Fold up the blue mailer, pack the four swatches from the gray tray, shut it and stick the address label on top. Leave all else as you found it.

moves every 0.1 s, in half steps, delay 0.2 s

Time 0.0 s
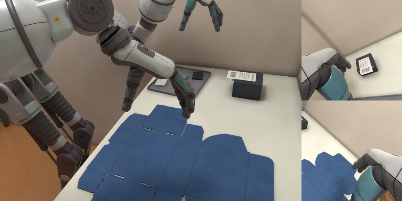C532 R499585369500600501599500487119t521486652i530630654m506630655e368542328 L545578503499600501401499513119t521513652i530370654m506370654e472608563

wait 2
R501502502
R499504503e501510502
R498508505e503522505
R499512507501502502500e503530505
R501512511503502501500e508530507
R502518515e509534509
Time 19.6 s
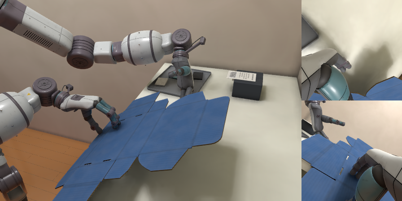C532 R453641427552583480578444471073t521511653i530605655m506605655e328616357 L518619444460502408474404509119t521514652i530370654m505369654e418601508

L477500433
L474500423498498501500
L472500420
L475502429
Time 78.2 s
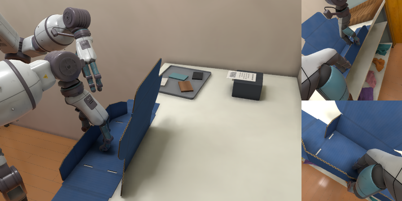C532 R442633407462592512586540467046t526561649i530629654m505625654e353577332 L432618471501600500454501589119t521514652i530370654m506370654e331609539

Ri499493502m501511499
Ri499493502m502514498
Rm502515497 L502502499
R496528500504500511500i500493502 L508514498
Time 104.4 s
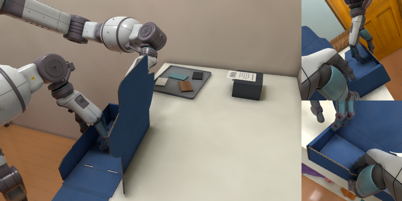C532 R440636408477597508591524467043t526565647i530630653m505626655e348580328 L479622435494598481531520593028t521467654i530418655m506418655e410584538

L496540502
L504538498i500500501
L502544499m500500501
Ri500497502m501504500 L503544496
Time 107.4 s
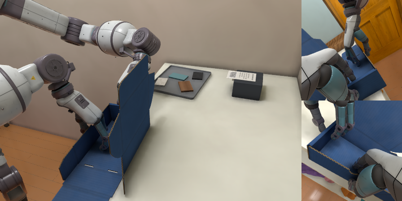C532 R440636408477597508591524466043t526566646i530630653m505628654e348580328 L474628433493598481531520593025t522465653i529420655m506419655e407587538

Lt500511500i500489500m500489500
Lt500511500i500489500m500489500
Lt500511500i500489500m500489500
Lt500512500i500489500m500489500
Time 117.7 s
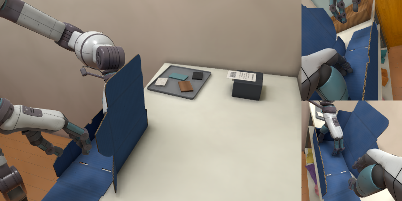C532 R436612362500600501591499542042t526568645i530630653m506630654e314605321 L462640418501600500480500598089t519497653i530389655m505386654e399593538

hold
hold
R515504485508496502500t496465508i500476502m500474500 L497528504
R526506468518494504500t495445508i500480501m500477500 L497532504
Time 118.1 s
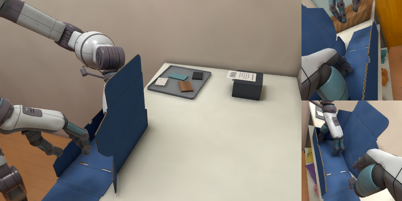C532 R435612361500600500591500542042t526568645i530630653m506630654e314606323 L462640418501600500480500598089t519497653i530389655m505386654e399593538

R540510448525494504500t496448507i500490500m500486500
R550514438532492505500t498461501m500504500
R560516430535490506500t499476499i500507499m500509500
R566520429532490505500t500482499i500508500m500511500
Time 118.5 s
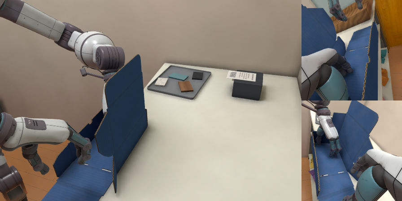C532 R441613354497599514589496546074t522517654i530612655m506609655e316604323 L462640418501600500480500598089t519497653i529389655m505386654e399593538

R581520439523494504500t500486500i500510500m500511500
R592526456513498502500t500488499m500511500
R588544490505500502500t500492498i500506499m500509499e568444508
R571562520i500506499m500506500e546452497
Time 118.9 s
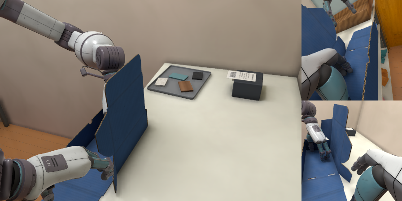C532 R456617342492593535586489550111t521492653i530623655m506623655e329596323 L462640418501600500480500598089t519498653i529389655m505387654e399593538

R546568541e520470491
R522562552m500501500e499488489
R494554547e477512488
R475538534497500499500
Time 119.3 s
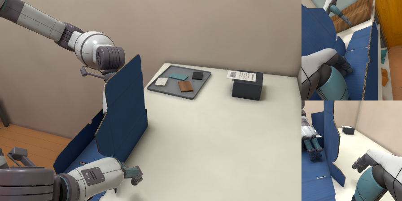C532 R468628347491593536586489550119t521487652i530629654m506631655e341585324 L462640418501600500480500598090t519498653i530389655m505386654e399593538

R459524509494500501500
R447514486492500502500
R442506482488498500500
R442506493485494494500
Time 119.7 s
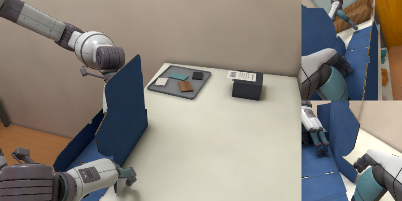C532 R461635351491594533586491550119t521486652i530628654m506630654e335589321 L462640418501600500480500598090t519498653i530389655m505386654e399593538

R453502506480490488500
R464500513477486483500
R471500523475484480500i500502499
R476502527475482480500
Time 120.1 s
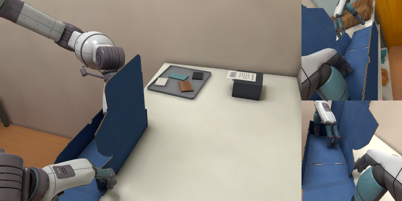C532 R450635350497598520583492555119t521486652i530628654m506630654e322593314 L462640418501600500480500598090t519498653i530389655m505386654e399593538

R482502530475482480500i500503499e472504486
R487504535477482479500
R486506540477482479500i501505498
R483506548478482480500
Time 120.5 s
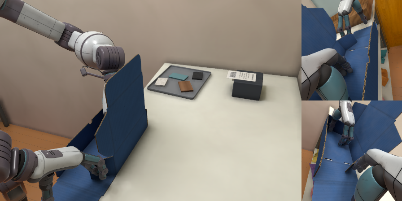C532 R445635354510599504575490565119t521486652i529627654m506630654e313595311 L462640418501600500480500598090t519498653i530389655m505386654e399593538

R497508552481480478500
R518510554484482479500
R539512549488486482500i500503499
R550510541491492487500
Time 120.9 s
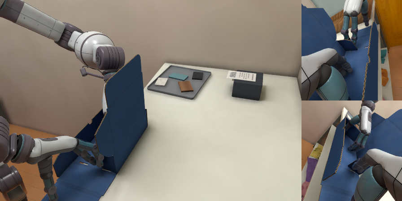C532 R443636365529595489562490578119t521486652i530627654m506630654e309598311 L462640418501600500480500598090t519498652i529389655m505387654e399593538

R548508528496496493500i500502499
R539504517498498496500
R524502507
R509502500m500502500
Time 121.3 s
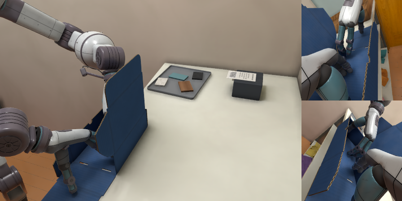C532 R453637373537592485557490581119t521486652i530627654m506630654e315599316 L462640418501600500480500598090t519498653i530389655m505386654e399593538

R492502493
R480498488501500502500
R475474488502500504500
R480444488502502504500m499500500
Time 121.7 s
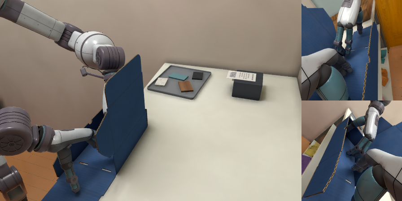C532 R453637372538591485557490582119t521486652i530624655m506631654e316599317 L462640418501600500480500598090t519498653i530389655m505387654e399593538

R490420494
R499416498501500502500
R504446500
Rm500499500
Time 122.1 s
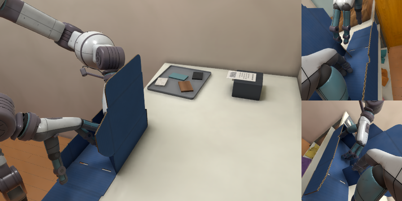C532 R448623371537592486558490581119t521486652i530624655m505631655e314596312 L462640418501600500480500598090t519498652i530389655m505386654e399593538

R503504501
hold
hold
hold
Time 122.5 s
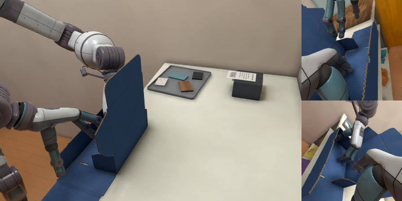C532 R448618371536592486557490581119t521486652i530624655m505630654e316593311 L462640418501600500480500598090t519498653i530389655m505387654e399593538

hold
hold
R480502502503506505500
R453502506508514510500
R426500507509522513500
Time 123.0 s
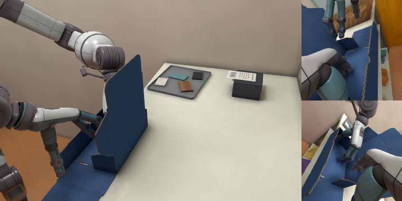C532 R448618371536592486557490581119t521486652i530624655m505630654e316593311 L462640418501600500480500598090t519498653i530389655m505387654e399593538

R407500510512526518500
R400500510513528520500
R398500511513528520500
R398500511513528520500
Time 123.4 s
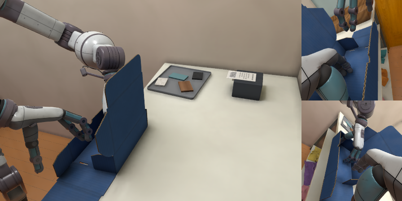C532 R435618372528595487567490573119t521486652i530624655m505630654e306598309 L462640418501600500480500598090t519498653i530389655m505387654e399593538

R398502511513530520500
R400508510513530520500e433518498
R410520506513526520500
R449554499510518515500
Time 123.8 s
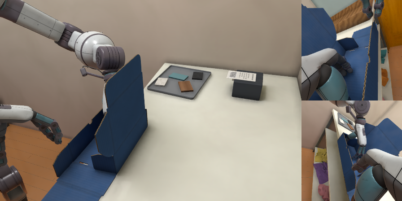C532 R409618375511599494584494554119t521486652i530624655m505630654e291604309 L462640418501600500480500598090t519498653i530389655m505387654e399593538

R494586489505510509500
R530584484
R551560481
R564532479
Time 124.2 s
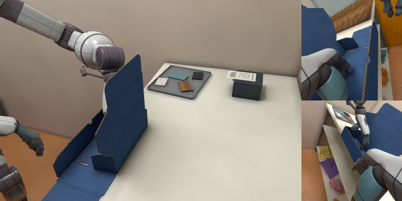C532 R396625375501600500591499541119t521486652i530624655m505630654e278608311 L462640418501600500480500598090t519498652i529389655m505386654e399593538

R568516478
R569504485
R571502493499502503500
R574498498497506504500
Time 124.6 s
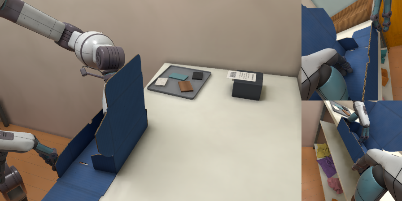C532 R408636371500600500591500541119t521486652i530624655m506630655e285609313 L462640418501600500480500598090t519498652i530389655m505386654e399593538

R574498505497508506500m500502499
R566498521498512508500
R555498538496514509500
R535500556495518512500i500507498m500501500
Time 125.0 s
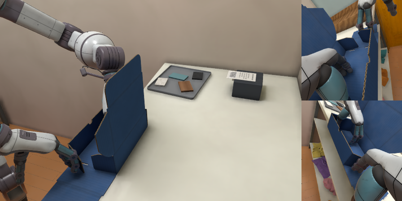C532 R423636370496600499593504538119t521486652i530624655m506629655e300607316 L462640418501600500480500598090t519498652i530389655m505386654e399593538

R518500565495524512500i501508497
R502502570497526511500i501508497m500500501
R491502567498526508500i501506497
R484502554498522505500i501507497m500499500
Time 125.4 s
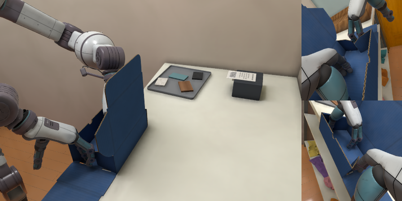C532 R430635380488599498596512524119t521486652i529627654m506631654e313608325 L462640418501600500480500598090t519498653i530389655m505387654e399593538

R485502538497516504500
R491504521i501507497e502504508
R500504504
R508504489500496500500
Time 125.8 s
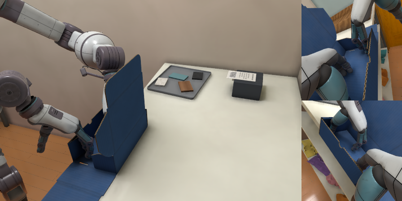C532 R427635392483599499598517508119t521486652i530628654m506630654e317612333 L462640418501600500480500598090t519498653i530389655m505387654e399593538

R513500479500490500500
R518486467501486497500i500506497
R520470466501486497500
R512444477502490499500i500505498
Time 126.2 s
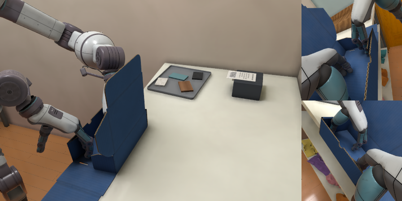C532 R427635391483599498598517510119t521486652i530630654m506630654e317610332 L462640418501600500480500598090t519498653i530389655m505387654e399593538

R508424493500496500500i500504498
R504428500i500502499
R503448501i500501500
R504474500i500501500
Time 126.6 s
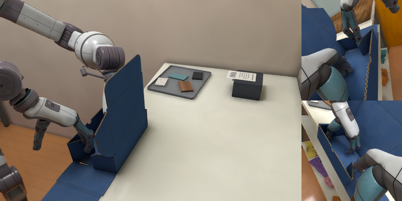C532 R430626386485599498597515518119t521486652i530631653m506630654e320605327 L462640418501600500480500598090t519498652i530389655m505387654e399593538

R506492499
hold
hold
hold
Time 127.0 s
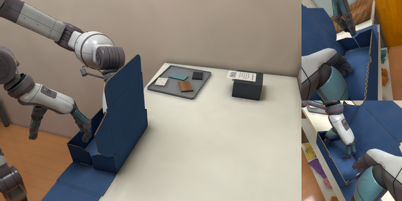C532 R430616386485599497597515517119t521486652i530630654m506630654e323603327 L462640418501600500480500598090t519498652i530389655m505387654e399593538

hold
hold
R504504500
hold
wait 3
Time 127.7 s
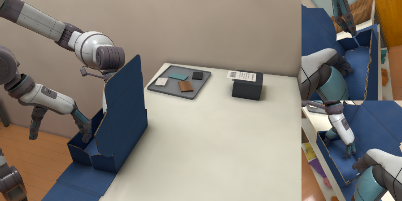C532 R430616386485599497597515517119t521486652i530629654m506630654e323603327 L462640418501600500480500598090t519498652i530389655m505387654e399593538

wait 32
R497504495505500493500
R488506491507500484500
R475508484512500475500
R470506482514500467500e398540481
R467508482516500466500e386540483
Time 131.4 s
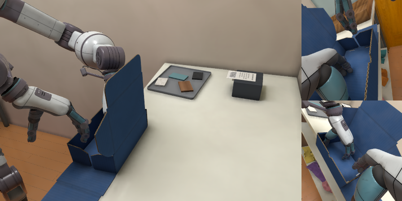C532 R429616385491600500598509518119t521486652i530629654m506630654e318605326 L462640418501600500480500598090t519498653i530389655m506387654e399593538

R467508482516500466500
R467510482516500466500
R467512482516500466500
R469512481516500466500
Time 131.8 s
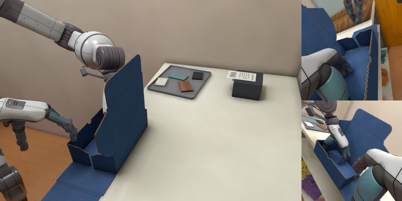C532 R422617382518598512596480517119t521486652i530629654m506630654e296613323 L462640418501600500480500598090t519498652i530389655m505387654e399593538

R470512482515500464500
R474514482515500464500
R480518484516500466500
R490524485517500465500
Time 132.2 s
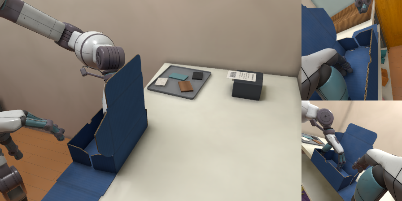C532 R415618378542588522588454514119t521486652i530629654m506630654e271619324 L462640418501600500480500598090t519498652i530389655m505387654e399593538

R500530484517500465500
R510534485516502466500
R518538488516502466500
R524542489517500465500
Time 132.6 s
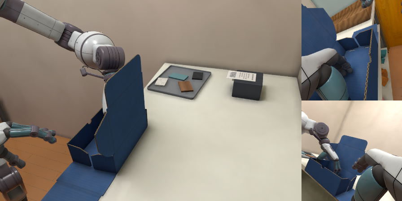C532 R414622376563571532573432507119t521486652i530629654m506630654e254619326 L462640418501600500480500598090t519498652i530389655m505387654e399593538

R526542485517500465500
R525542484516500466500
R525542488514500467500e547494486
R532538487514500467500e554510507
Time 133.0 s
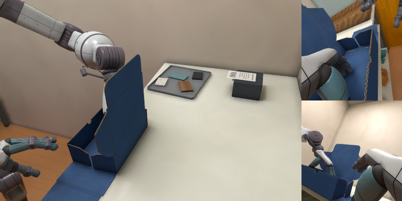C532 R418629373579548539553416497119t521486652i530629654m506630654e254615318 L462640418501600500480500598090t519498652i530389655m505387654e399593538

R538536486513500470500e563514515
R548520483508500482500e560506510
R552504483e552500503
R548486483503500501500e538494495
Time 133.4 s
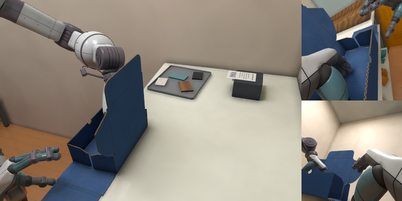C532 R424634371587527542534407489119t521486652i530629654m506630654e266615318 L462640418501600500480500598090t519498652i530389655m505387654e399593538

R536478482503498501500
R523462487506496499500
R511452491511494499500
R508448498517492498500
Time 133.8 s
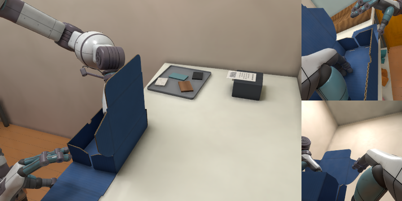C532 R433631367587523544531406487119t521486651i530629654m506630654e275613317 L462640418501600500480500598090t519498653i530389655m505387654e399593538

R513452502523488496500
R517464506529484498500t500503501
R520474507531482499500
R524486510530482501500t501505502
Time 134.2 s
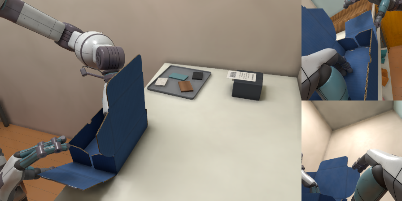C532 R435620367584514553531408476119t521483650i530629654m506630654e278611314 L462640418501600500480500598090t519498653i530389655m505387654e399593538

R527492515528482505500t502506502
R529502519517488518500t502507502
R532510521505494529500t502507502
R529518519494498535500t502507502
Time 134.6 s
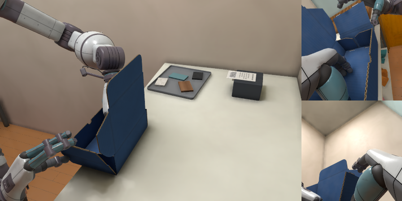C532 R439616370575504566538416462119t521484651i530629654m506630654e287608313 L462640418501600500480500598090t519498653i530389655m505387654e399593538

R523524517489502534500
R516524516481504527500t501503500
R510518515472506520500
R503512510467506514500t501499499
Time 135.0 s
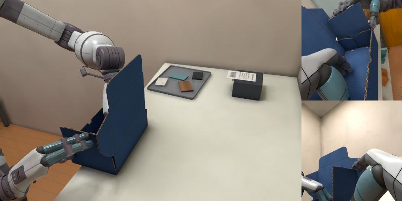C532 R443620374571522566555424465119t522490653i530629654m506630654e287606311 L462640418501600500480500598090t519498653i529389655m505387654e399593538

R498508505464504509500t501500500
R499504503462502505500t499496500
R500504504462502505500t499496500
R500502504462500505500t499496499
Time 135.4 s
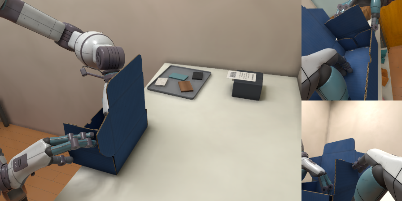C532 R444623376570544556563425481119t523491652i530630654m506630654e283609313 L462640418501600500480500598090t519498653i530389655m505387654e399593538

R500500504463496504500
R503496501463494504500t500499500
R503498501466492505500
R505498502472486504500e529446450
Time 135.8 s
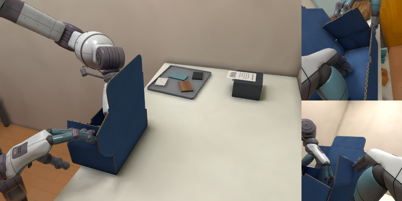C532 R443624376568562540565424506119t522487652i529630654m506630654e282610314 L462640418501600500480500598090t519498653i530389655m505387654e399593538

R510500501479480503500
R513502499484478504500i502500500
R514504497489478504500
R511504496490478503500
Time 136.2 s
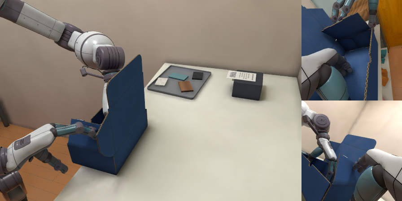C532 R443623376563570534564428527119t522486652i529629654m506630654e288599304 L462640418501600500480500598090t519498653i530389655m505387654e399593538

R511504496491478505500i502502499e580360447
R515506498491476505500i502502499e590358464
R519508501491474505500i502502499e601356481
R523510496492472507500e604364497
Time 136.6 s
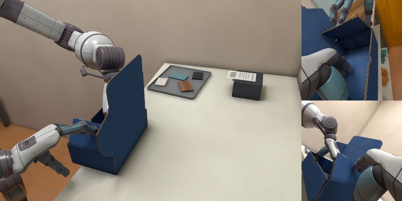C532 R445623375558573537561431539119t522486652i529628654m506630654e303572290 L462640418501600500480500598090t519498653i530389655m505387654e399593538

R527514494495466507500i502504499e612376520
R528516496498464508500
R526514497498470508500i501504499
R518512499497480506500e554466532
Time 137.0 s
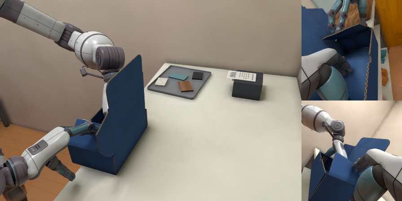C532 R448625374546576547551435556119t522486652i531630654m506630654e324546289 L462640418501600500480500598090t519498653i530389655m505387654e399593538

R510508501497490504500e525490516
Re507498505
R505506504i499499500
hold
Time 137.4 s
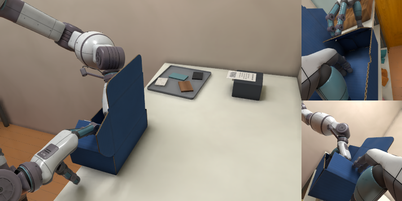C532 R450627373538577551545436563119t522486652i531632653m505631654e336537295 L462640418501600500480500598090t519498653i530389655m505387654e399593538

Ri499498501
Rm501500501
Ri499498501
hold
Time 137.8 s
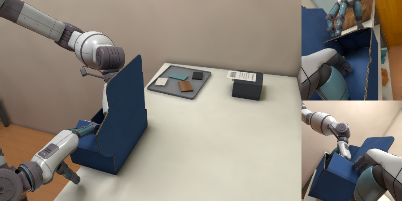C532 R450627374538577551545437563119t522486652i531631653m505630654e336537295 L462640418501600500480500598090t519498653i530389655m505387654e399593538

Rt500503501
Rt502509501
Rt503522504
Rt503528504
